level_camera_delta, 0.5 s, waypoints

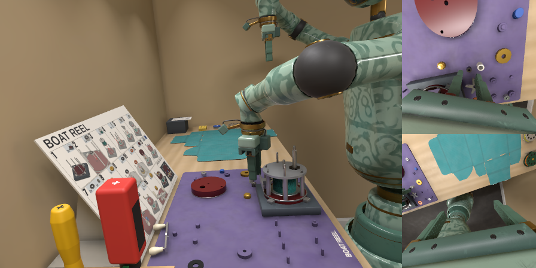R 276 -12 1112, 0 100 0, 19 0 98, 110. L 127 308 717, 0 100 0, 51 0 86, 28. Base. Camera 358, -2 24 97, 100 10 0

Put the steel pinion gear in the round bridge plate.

R500500500 L498525500500500501492 B500500500
